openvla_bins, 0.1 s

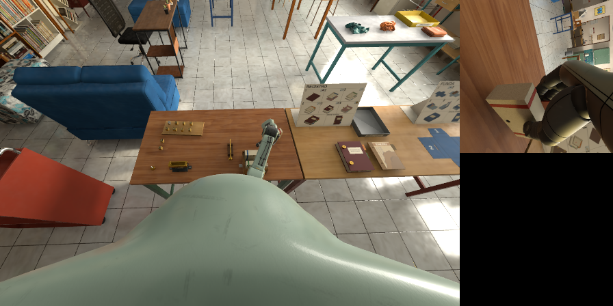R 286 -135 1035, 56 25 79, -29 -83 47, 30, tips 20 31 148, 31 80 150, 8 80 150, -13 52 68. Base. Camera 931, 0 -49 -87

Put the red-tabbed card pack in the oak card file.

133 136 123 128 122 117 33 128 128 128 128 128 128 128 128 128 128 128 128 128 128 128
